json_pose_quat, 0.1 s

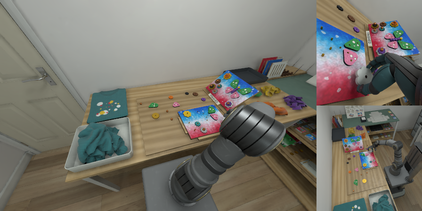R 294 -383 78, 0 0 -100, 80 -60 0, 45, tips 12 9 104, 18 67 105, 3 67 106. Base. Camera 17 138 622, 67 -17 -72, -25 -97 0
{"arm": {"position": [0.294, -0.383, 0.078], "rotation": [0.000, 0.895, 0.446, 0.000], "gripper": 0.045, "thumb": [0.012, 0.009, 0.104], "index": [0.018, 0.067, 0.105], "middle": [0.003, 0.067, 0.106]}, "base": [0.000, 0.000, 0.000]}

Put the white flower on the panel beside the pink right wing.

{"arm": {"position": [0.288, -0.390, 0.074], "rotation": [0.001, 0.896, 0.444, -0.001], "gripper": 0.031, "thumb": [0.013, 0.029, 0.101], "index": [0.017, 0.054, 0.103], "middle": [0.004, 0.059, 0.104]}}
